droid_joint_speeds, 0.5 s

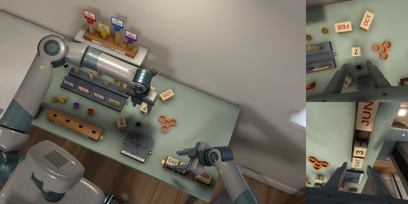R joints 115 83 -119 126 -64 64 -54, 419 -320 863, -2 54 -84, -100 1 2, 60. L joints 107 6 -103 94 101 -75 83, 575 -87 896, 9 -4 -100, -4 -100 4, 60. Torso joints 580. Base. Camera -94 -286 2269, 46 11 -88, 39 -92 9

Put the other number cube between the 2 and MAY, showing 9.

[-0.30, -0.38, 0.06, -0.72, 1.10, 0.31, -0.21, 0.53, -0.14, -0.10, -0.05, -0.32, 0.06, -0.05, -0.34, 0.53, 0.001, 0.000, 0.000, 0.000]
